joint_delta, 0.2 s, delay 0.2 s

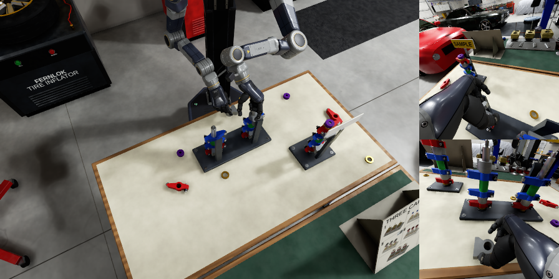R joints -49 -10 25 103 9 -49 35, 417 -21 49, 2 47 -88, 100 -3 0, 33, tips 15 14 124, 15 80 125, 6 43 74, -10 40 66, -21 39 60. L joints 1 66 -68 74 15 -104 125, 604 12 243, 39 -21 -90, -47 -88 0, 32, tips 15 -14 124, 15 -79 125, 6 -43 74, -10 -41 65, -22 -40 59. Torso joints 638. Base. Camera 1175 -197 1094, -49 4 -87, 12 99 -2

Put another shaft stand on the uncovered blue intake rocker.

R500500500502500499500501t500500500m500500500r500500500l500500500 L678480493585499516443500t500499500i500500500m500500500r500501501l500500500 B500500500
